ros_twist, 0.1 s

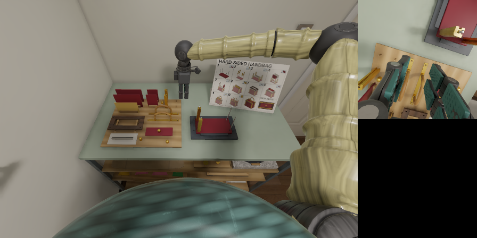R 731 -145 195, -1 0 -100, -99 16 1, 36. Base. Head -10 51. Camera 126 -14 731, 62 -11 -78, -17 -99 0

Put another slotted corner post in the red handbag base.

twist: {linear: {x: 0.165, y: 0.171, z: 0.001}, angular: {x: 0.00, y: 0.00, z: 0.00}}
gripper: {position: 0.036}
cmd_vel: {linear: {x: 0.000, y: 0.000}, angular: {z: 0.00}}
head: {pan: 0.00, tilt: 0.00}
